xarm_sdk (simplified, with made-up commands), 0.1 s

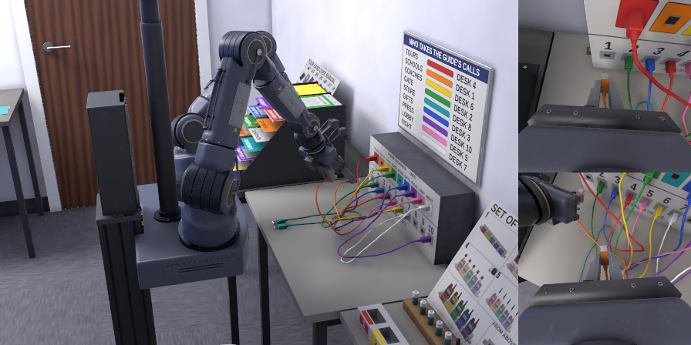R 454 60 167, 42 24 -87, 49 -87 0, 14. L 583 214 77, 67 0 -75, 0 -100 1, 14. Base. Camera -91 -1559 938, 18 90 -40, 98 -21 -3
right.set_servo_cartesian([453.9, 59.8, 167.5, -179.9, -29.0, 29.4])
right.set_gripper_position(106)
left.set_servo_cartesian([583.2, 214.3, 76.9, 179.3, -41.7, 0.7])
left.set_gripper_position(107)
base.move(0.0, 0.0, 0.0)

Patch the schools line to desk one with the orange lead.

right.set_servo_cartesian([492.2, 66.2, 171.5, -180.4, -29.2, 15.0])
right.set_gripper_position(0)
left.set_servo_cartesian([608.5, 213.5, 77.7, 179.3, -42.5, 0.4])
left.set_gripper_position(0)
